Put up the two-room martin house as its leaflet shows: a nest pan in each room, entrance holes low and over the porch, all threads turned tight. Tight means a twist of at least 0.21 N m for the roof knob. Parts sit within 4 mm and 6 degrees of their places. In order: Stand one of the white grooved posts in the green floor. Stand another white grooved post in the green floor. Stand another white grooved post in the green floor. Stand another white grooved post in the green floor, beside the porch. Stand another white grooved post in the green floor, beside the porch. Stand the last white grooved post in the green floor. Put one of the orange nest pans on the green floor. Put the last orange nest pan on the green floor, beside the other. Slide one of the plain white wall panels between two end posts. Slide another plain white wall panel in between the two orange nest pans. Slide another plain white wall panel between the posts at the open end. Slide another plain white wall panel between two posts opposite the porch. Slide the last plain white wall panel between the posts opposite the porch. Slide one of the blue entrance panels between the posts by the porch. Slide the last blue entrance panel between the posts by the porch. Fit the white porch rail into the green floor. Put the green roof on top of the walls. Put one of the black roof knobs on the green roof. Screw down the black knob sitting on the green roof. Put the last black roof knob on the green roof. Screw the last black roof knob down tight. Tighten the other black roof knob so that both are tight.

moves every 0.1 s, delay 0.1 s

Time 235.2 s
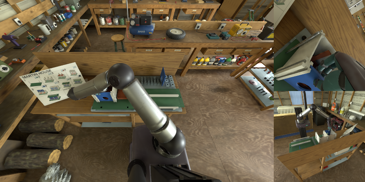C556 R429660354527596507499493600000t515539624i524554625m503554625r490541557l481536558e492564310 E500556

Rt502521491i497490495m501490494l500499501
Rt501507498i499496499m500496499l500500501
Rt500499500i500501500m500501500l500501500
Rt500497500i500503500m500503500l500501499
Rt500496500i500505500m500505500
Rt501495500i500507500m500507500r500500502l500501501
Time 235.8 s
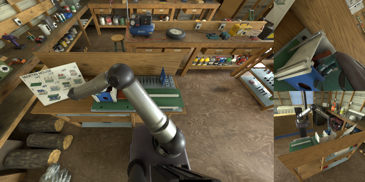C556 R429660354527596507499493600004t514536624i524556625m503556625r490541557l480536558e492564310 E500556

Ri500505500m502504500r500499506l500501500
Rl500501500
R501497499m502500500r500500503l500501500
R501488499r500500502
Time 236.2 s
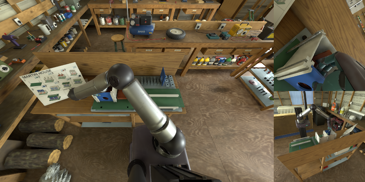C556 R429661354527596507499493600015t515532624i524562625m505561625r490540562l479537559e492564310 E500556

R503478500m501500500r500500502l500501501
R510469503500498500500r500500502
R520465508499496500500r500500502e526478501
R536471516496492499500
